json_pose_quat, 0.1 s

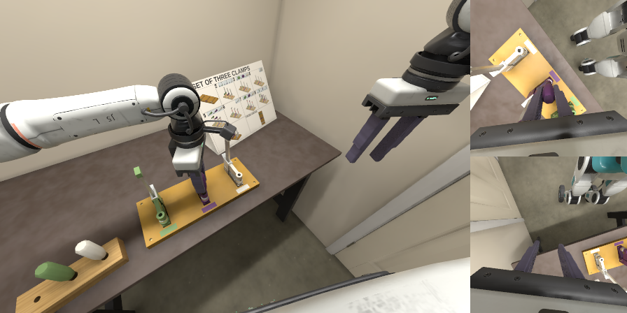R 339 -370 1068, 0 0 -100, 15 99 0, 50. L 431 17 950, 1 0 -100, -98 20 -1, 27. Base. Camera 148 -18 1337, 68 -15 -72, -22 -97 0
{"right": {"position": [0.339, -0.370, 1.068], "rotation": [0.002, 0.074, 0.997, 0.002], "gripper": 0.050}, "left": {"position": [0.431, 0.017, 0.950], "rotation": [0.005, -0.634, 0.773, -0.002], "gripper": 0.027}, "base": [0.000, 0.000, 0.000]}

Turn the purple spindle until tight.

{"left": {"position": [0.431, 0.016, 0.949], "rotation": [0.002, -0.436, 0.900, 0.001], "gripper": 0.023}}
